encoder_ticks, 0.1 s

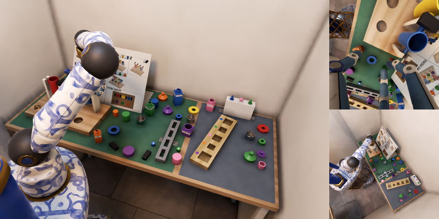R joints -98 -43 -95 113 -47 70 52, 435 -135 178, 2 0 -100, 87 -50 1, 46, tips 0 -65 147, 12 7 146, -12 7 147. Torso joints 531. Base. Camera -441 -312 838, 75 -12 -66, -11 -99 5
928,1554,972,3333,1512,2841,2637,46,0,-65,147,12,7,146,-12,7,147,531,0,0,2048

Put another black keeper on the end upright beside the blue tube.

1052,1538,992,3382,1488,2832,2588,45,0,-66,147,11,7,146,-12,7,146,530,0,0,2048
